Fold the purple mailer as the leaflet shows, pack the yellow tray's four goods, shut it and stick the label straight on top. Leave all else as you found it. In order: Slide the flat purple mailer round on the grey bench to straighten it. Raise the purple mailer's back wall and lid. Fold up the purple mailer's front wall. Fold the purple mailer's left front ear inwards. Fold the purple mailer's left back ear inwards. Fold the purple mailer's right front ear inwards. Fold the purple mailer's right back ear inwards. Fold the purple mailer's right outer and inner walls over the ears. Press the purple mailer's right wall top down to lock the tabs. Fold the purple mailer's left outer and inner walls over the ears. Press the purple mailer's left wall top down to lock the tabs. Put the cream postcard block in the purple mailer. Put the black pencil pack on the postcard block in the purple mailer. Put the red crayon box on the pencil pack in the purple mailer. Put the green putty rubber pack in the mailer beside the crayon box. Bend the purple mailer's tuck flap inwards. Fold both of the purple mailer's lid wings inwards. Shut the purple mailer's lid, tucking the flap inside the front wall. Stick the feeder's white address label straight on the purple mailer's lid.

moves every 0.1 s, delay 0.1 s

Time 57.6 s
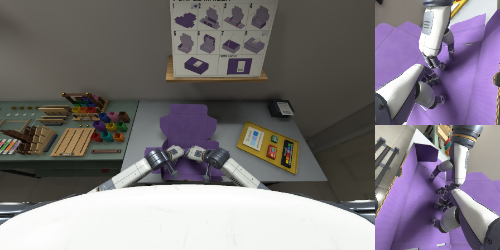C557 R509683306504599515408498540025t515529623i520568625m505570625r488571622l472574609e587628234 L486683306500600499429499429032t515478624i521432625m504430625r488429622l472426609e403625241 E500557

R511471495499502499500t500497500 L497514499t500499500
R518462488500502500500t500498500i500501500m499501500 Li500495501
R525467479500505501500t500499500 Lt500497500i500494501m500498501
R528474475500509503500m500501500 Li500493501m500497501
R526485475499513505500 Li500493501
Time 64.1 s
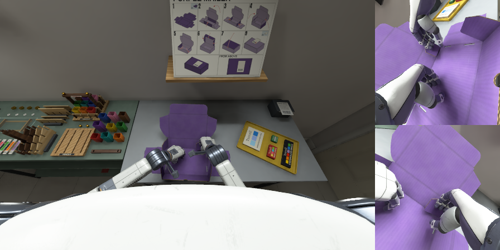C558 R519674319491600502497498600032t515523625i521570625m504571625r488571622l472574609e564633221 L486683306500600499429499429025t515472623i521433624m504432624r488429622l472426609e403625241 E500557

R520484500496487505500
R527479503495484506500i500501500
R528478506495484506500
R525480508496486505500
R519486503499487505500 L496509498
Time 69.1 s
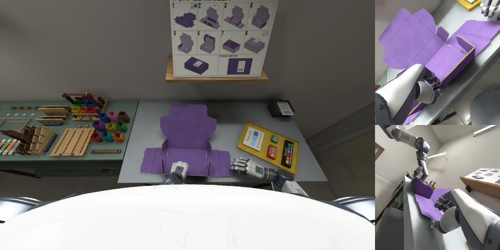C558 R564679290433570526435428525033t515523625i521571625m504571625r488571622l472574609e605614213 L492675283496599490475490404000t516460622i520445625m504448624r488450622l472448609e427628207 E500557

L500485508487501500500e499509538
R498500500 L500484506490501500500e503506527
R488500501 L500489503e504504514
R478500501 Le503502505
R474499500
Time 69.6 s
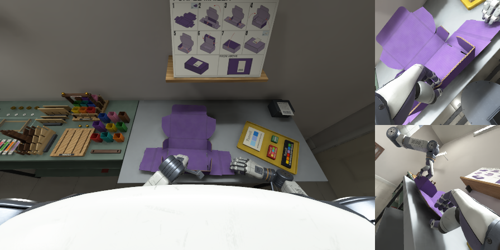C558 R562679290433570526435428525033t515523625i521571625m504571625r488571622l472574609e604614212 L493668286495596472475472408000t517460622i522445625m503449624r487451622l473450609e429632221 E500557

R476498500 L500502499
R484496501500499500500 L499511495503500500500
R492493500500497500500 L499520491507499500500
R497490500500496500500 L500525490508500500500
R498489500500496500500 L500525492507500500500
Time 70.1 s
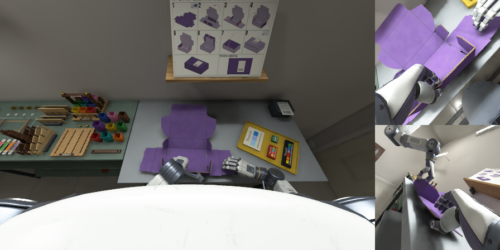C558 R552677290432570524434428524033t515523625i521571625m504571625r488571622l472574609e602615211 L492671284495597476475476406000t517460623i522445625m503449624r487451622l473450609e427631218 E500557

R498489500500497500500 L500524495504500500500
R497490500500497500500t500500499 L500521498t501476489i497518492
R493484501500495501500t500501499 L499518499t502473487i498514494m502506498
R488476502500494502500e510493504 L499514499
R480469502500495502500e510492501 L499511500
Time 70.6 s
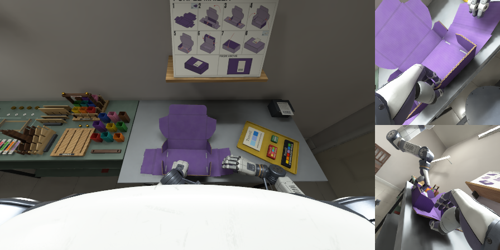C558 R550671290431569520433428519035t515521624i521571625m504571625r488571622l472574609e605614212 L493680284496599484475484404000t518462623i524449624m504452623r488452622l473450609e424630215 E500557

R472468502500497501500t500503500e507493497 L499509501
R466472502t500504500 L499509502
R462477502 L499508503
R460484503 L499508504
R465491503t500504499 L499508505
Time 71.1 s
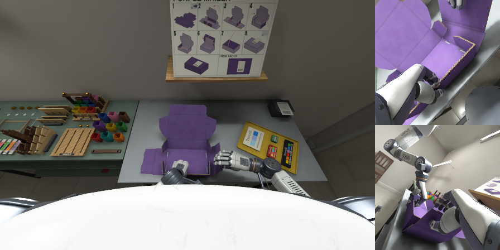C558 R537658291429569516433427515035t515521624i521571625m504571625r488571622l472574609e607612212 L493680285496599484475483405000t518463624i522449623m505452623r488452622l473450609e425630216 E500557

R490497502
R519501501500501500500t501503500e508492496
R542503500500502499500e515485493
R551505499500502499500e514484492
R553510499500502499500e511487494
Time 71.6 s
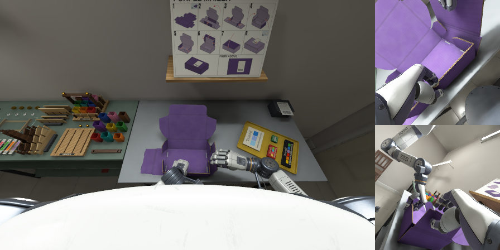C557 R535655291430569517433427516032t515524624i521571625m504571625r488571622l472574609e608610211 L493681285496598483475482405000t518463624i522450623m505453623r488452622l473450609e425630217 E500557

R552516500499502498500t500499500e509491498
R550523500499503498500t500498500e506496502
R546528500499502498500
R535535501499502497500
R522539502499501496500
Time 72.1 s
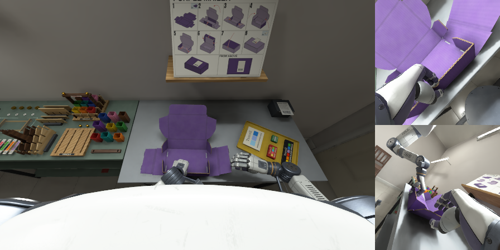C557 R562664290432571520432429519032t515524624i521571625m504571625r488571622l472574609e612607211 L493681285496598483475482405000t518463624i522450623m505453623r488452622l473450609e425630217 E500557

R498532502499500496500
R477520504499498497500
R464504505499497498500e495505503
R460490505499496499500
R463479505499494498500
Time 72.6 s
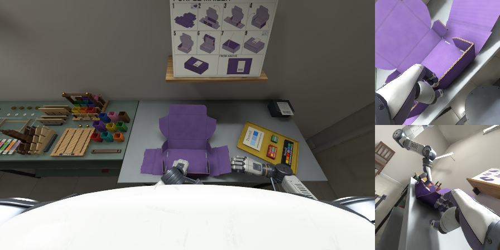C557 R559676291435574518428433519033t515523624i521571625m504571625r488571622l472574609e608613215 L493681285496598483475482405000t518463624i522451623m505453623r488452622l473450609e425630217 E500557

R464474505499491497500
R462477506500489497500
R459484507500489497500
R458494507499491497500
R461503506499494496500m499501500e492511520
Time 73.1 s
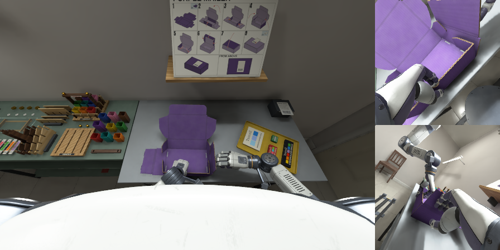C557 R539666293437577507423437508032t515523624i521571625m504570625r488571622l472574609e609613220 L493681285496598483475482405000t518463624i522451623m505453623r488452622l473450609e425630217 E500557

R471509506499497492500
R480511506499499488500
R490508505500500491500i500506502m500502501
Ri500505501
Ri500504501m500503502
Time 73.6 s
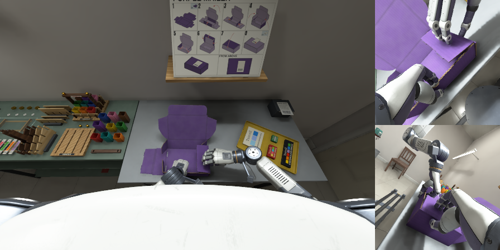C557 R526668295448585502415448504031t515523624i521570625m504569624r488571622l472574609e608615229 L493681286496598483475483405000t518463624i522451623m505453623r488452622l473450609e425630217 E500557

hold
Ri500499500
Ri500498500m500503503 L498505502t500484494i499505498m500501499
Rm500504503 L499501501t499500500i500501500m500501500
Ri500499500 L499498500t500502500i500498500m500498500r500498500l500498500
R499505501 L500495499500499500500t500504500i500496500m500496500r500495500l500495500
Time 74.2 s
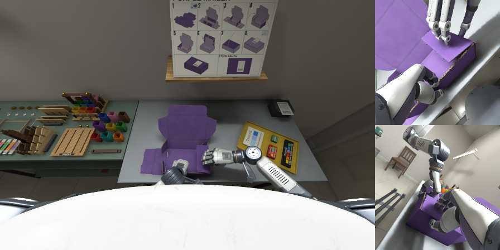C558 R526668295448585503415448504033t515523624i521572626m504570625r488571622l472574609e608615228 L493680285496598483475482405000t518465624i522449624m505453623r488452622l473450609e425630217 E500557

Rm500504502 L500492498t499509500i501488501m500487501r500484500l500484500
L501490497t498513500i501481501m500482501r500478501l499482500
L501485498500499500500t498509500i500484501m499485501r500484500l500485500
Rm500500501 L501476500t498504500i499492501m499489501r500492499l500491500e502500502
L498470502502503500500r500498499e496500506
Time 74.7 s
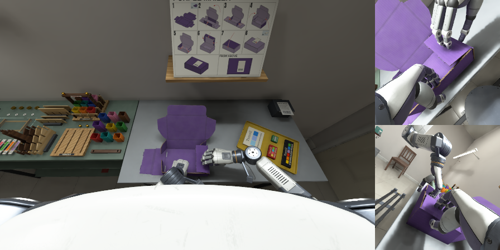C558 R526668295448585503415448504034t515523624i521571626m504573626r488571622l472574609e607616228 L493675284496598483477482404031t516477624i522430625m505434624r487430622l472430609e426630215 E500557

L492470503504509500500
Rm499499500 L487476504505514501500
Rm499498500 L486483505506517501500
L485490507507518500500
Rm500498500 L485493509507518500500
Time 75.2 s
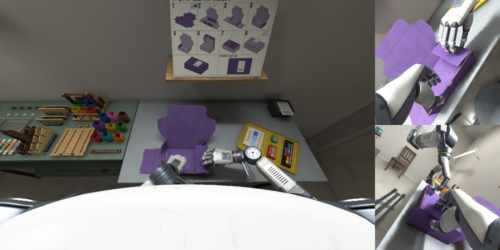C558 R526668295448585503415448504034t515523624i521571626m504573626r488571622l472574609e608616228 L488662286493599493457490410033t515477624i522430625m504430625r487429621l472427610e417629219 E500557

Rm500498500 L485495513506518500500
Rm500497500 L485497516506519500500
Rm500497499 L484499518507519500500
L484499519507518500500
Rm500496499 L484499520507518500500
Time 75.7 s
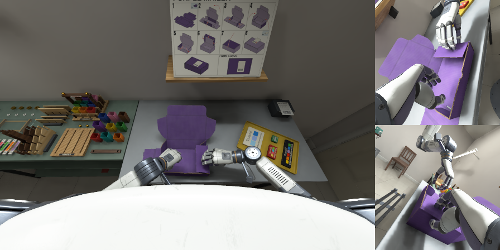C558 R526668295448585503415448504034t515523624i521571626m504572626r488571622l472574609e607616228 L480660294492599508430500429033t515477624i522430625m504430625r487429621l472427610e399622229 E500557

L484499520507518500500
L484499519507518500500
L484499519507518500500
Rm501496500 L485499519506518500500
Rm501495500 L484499519506518500500
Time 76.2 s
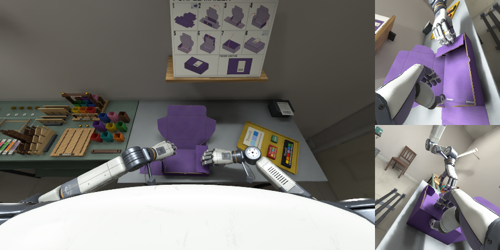C558 R526668295448585503415448504034t515523624i521571626m504572625r488571622l472574609e607616228 L472659304497597522410507456033t515477624i522430625m504430625r487429621l472427610e383610241 E500557

L484499520507518500500
Rm500495499 L484500520507518500500
L485502518506517500500
Rm500495499 L487506515505514500500
L492508510503509500500
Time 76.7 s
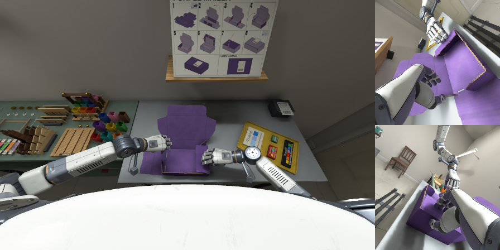C558 R526668295448585503415448504033t515523624i521571626m504572626r488571622l472574609e608616228 L465659315505594533401510487033t515477624i522430625m504430625r487429621l472427610e373595253 E500557

Rm500495499
hold
hold
Rm500494499
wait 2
Rm500494498
hold
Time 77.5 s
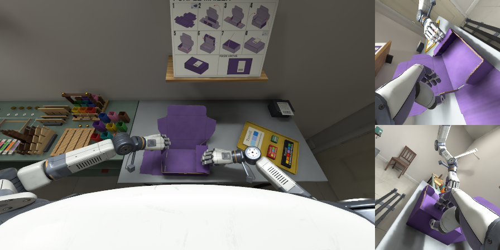C558 R525668295448585503415448504033t515523624i521571626m504571626r488571622l472574609e607616228 L463661316507594534401510493033t515477624i522430625m504430625r487429621l472427610e372593256 E500557

hold
L500500500
L499505499
Rt499500500 L496514498
Rm500495499 L495522498
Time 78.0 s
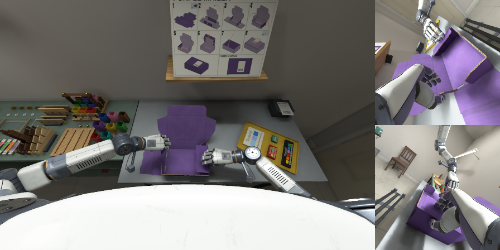C558 R525668295448585503415448504033t515523624i521571626m504571625r488571622l472574609e607616228 L463662316507594534401510493033t515477624i521430625m504430625r487429621l472427610e372593256 E500557

L497526500500499500500
L500521501
L501511500
Rm500495500
hold
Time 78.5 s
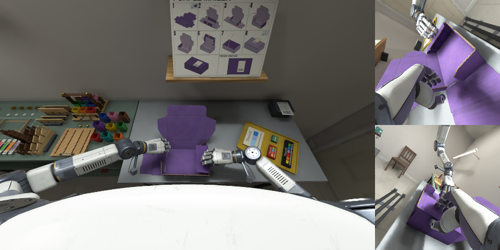C558 R525668295448585503415448504033t515523624i521571626m504571625r488571622l472574609e607616228 L462671316507594535401511492033t515477624i522430625m504430625r487429621l472427610e374596256 E500557

Rm501495500
hold
hold
Rm500495499 L500500501
L499500501
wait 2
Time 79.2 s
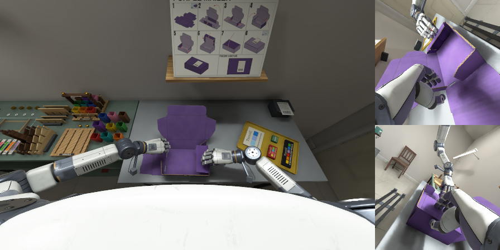C558 R526668295448585503415448504033t515523624i521571626m504571626r488571622l472574609e607616228 L462671316507594535401511492033t515477624i522430625m504430625r487429621l472427610e374596256 E500557

hold
Lt500495500i500505500m500504500r500505500l500504500
L501500501
Lt500495500i500505500m500504500r500505500l500505500
Rm500495498 Lt500496500i500505500m500504500r500505500l500505500
L500500500t500497500i500505500m500504500r500505500l500506500
Lt500497500i500505500m500504500r500505500l500506500
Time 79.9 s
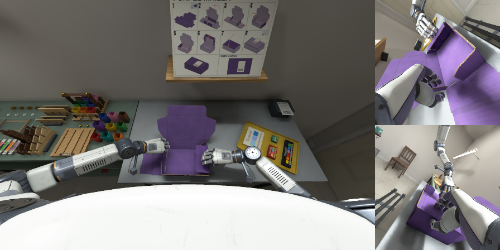C558 R526668295448585503415448504033t515523624i521571626m504571625r488571622l472574609e607616228 L462671316507594535401511492022t515472624i521436625m504435625r487435622l472432610e374596256 E500557

Rt501500500 Lt500497500i500505500m500504500r500505500l500506500
Rm500495499 Lt500496500i500505500m500504500r500505500l500506500
Lt499496500i500506500m500504500r500505500l500506500
Lt499498500i499506500m500504500r500501500l500506500
Lt500501500i499506500m500504500l500505500
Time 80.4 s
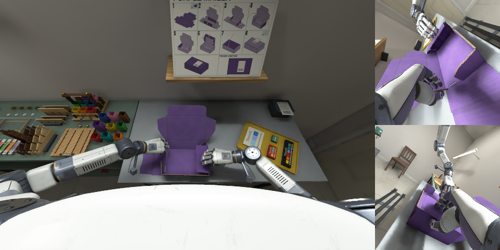C558 R525668295448585503415448504033t515523624i521571626m504571625r488571622l472574609e607616228 L462671316507594535401511492011t515468624i522444626m504441625r487442622l472442610e374596256 E500557

Rm500495500 Lm500504501r500500499
Lm500505500
Lm500505500
Lt501488497i500507497m500502498r500501500l501504500
Lt502477492i499513495m500503497r501502499
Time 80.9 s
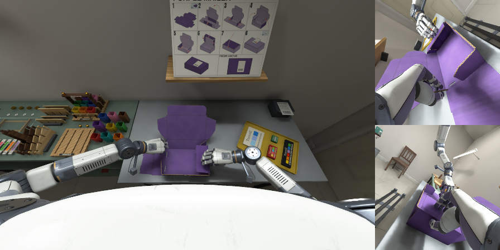C558 R525668295448585503415448504033t515523624i521571626m504571625r488571622l472574609e607616228 L462671316507594535401510492006t515469625i521450626m504447626r487442621l472447610e373596256 E500557

Lt503470488i499515493m500506496r501503499
Rm501496499 Lt503474489m500508496r501504498
Lt504474489i499514493
Lt505473489i500513494m501508496r500503499
L500500501r500502499
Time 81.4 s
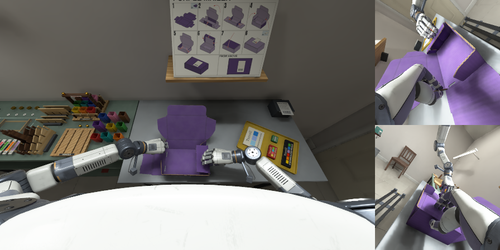C558 R526668295448585503415448504033t515523624i521571626m504571625r488571622l472574609e607616228 L462671316507594534401511492000t514465624i520453624m503446625r488443621l473451610e373596256 E500557

hold
hold
Rm500496499 L500500501i499515493
hold
L501501501
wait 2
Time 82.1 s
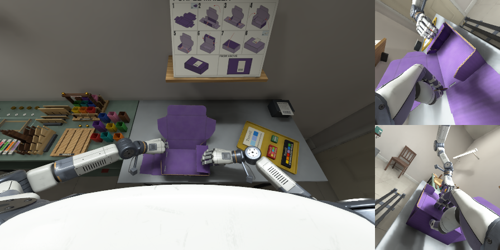C558 R526668295448585503415448504033t515523624i521571626m504571625r488571622l472574609e607616228 L462671316507594535401511492000t514464624i520452625m504446625r488442621l473451610e374596256 E500557

Rm500496500 L501503498
L503507493
L505511488
L506514487500500500500
L505517488
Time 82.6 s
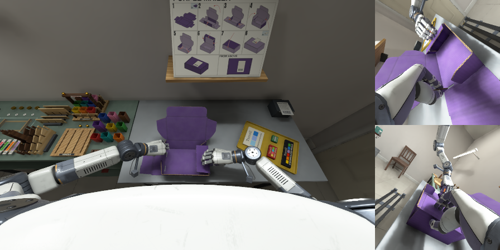C558 R526668295448585503415448504033t515523624i521571626m504571625r488571622l472574609e607616228 L464673313507593535401511492000t514464624i520452625m504447624r488443620l473451610e374597254 E500557

L504518490t505475489i499516492l500499500
L503516492
R501502500499499499500 Li498518491l501495501
R500501499m500497499 L501506499
R500501499499498500500t499500500
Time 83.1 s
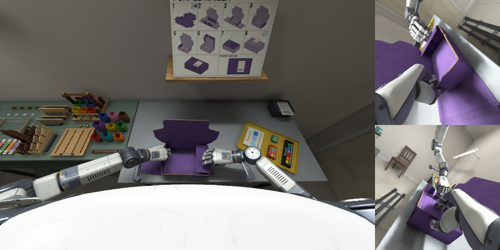C558 R526668295448585503415448504033t515523624i521571626m504570625r488571622l472574609e608616229 L465678309508593536401511492000t514462623i520451625m504447624r488443620l473456607e376601251 E500557

hold
Rt500501500m500499500
hold
Rm500501500
hold
R500501500500500498500t500501500 Lt505476490i497519491l499493503
